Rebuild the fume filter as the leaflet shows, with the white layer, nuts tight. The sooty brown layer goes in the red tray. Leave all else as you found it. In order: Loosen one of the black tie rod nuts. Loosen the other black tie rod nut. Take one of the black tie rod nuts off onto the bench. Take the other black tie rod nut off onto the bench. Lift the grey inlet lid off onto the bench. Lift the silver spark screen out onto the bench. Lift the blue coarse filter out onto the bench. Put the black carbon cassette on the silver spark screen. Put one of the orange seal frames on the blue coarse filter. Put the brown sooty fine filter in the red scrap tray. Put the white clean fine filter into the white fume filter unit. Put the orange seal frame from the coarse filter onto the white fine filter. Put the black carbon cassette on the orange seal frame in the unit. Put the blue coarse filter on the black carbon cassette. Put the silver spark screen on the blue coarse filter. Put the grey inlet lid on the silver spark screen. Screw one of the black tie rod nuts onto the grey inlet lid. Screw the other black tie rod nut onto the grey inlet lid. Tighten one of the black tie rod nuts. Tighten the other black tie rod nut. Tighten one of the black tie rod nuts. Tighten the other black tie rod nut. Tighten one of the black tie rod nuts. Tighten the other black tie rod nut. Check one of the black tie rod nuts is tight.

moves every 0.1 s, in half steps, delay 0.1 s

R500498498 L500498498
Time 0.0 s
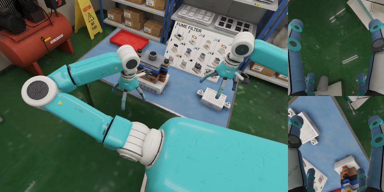C552 R593635374500600500404500527126t500427623i572500623m500572623r428500623e654593337 L492649363500600500596500472126t500573623i573500623m500427623r427500623e429604327

R500492498e499514506 L500492498
R500478498e496528513 L498478498e498508510
R498464498e491528515 L498464500e497508516
R498464500e488522512 L500464500e499498514
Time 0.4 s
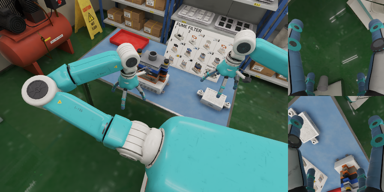C552 R593632373500600500404500527126t500427623i572500623m500572623r428500623e654596339 L492646363500600500596500472126t500573623i573500623m500427623r427500623e429604328

R500474498e486522508 L500474498e500498510
Re491526506 Le499508506
hold
R498498500
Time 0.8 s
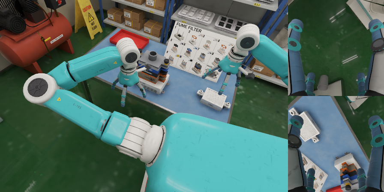C552 R593628374500600500404500527126t500427623i572500623m500572623r428500623e651601341 L492642363500600500596500472126t500573623i573500623m500427623r427500623e429605330

hold
hold
E503505
E512524
E525549
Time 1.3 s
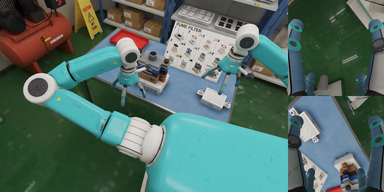C552 R593628374500600500404500527126t500427623i572500623m500572623r428500623e651601341 L492642363500600500596500472126t500573623i573500623m500427623r427500623e429605331

E533566
E531561
E520540
hold
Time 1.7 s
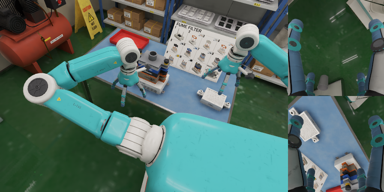C552 R593628374500600500404500527126t500427623i572500623m500572623r428500623e651601341 L492642363500600500596500472126t500573623i573500623m500427623r427500623e429605331

hold
hold
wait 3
E505500
E527502
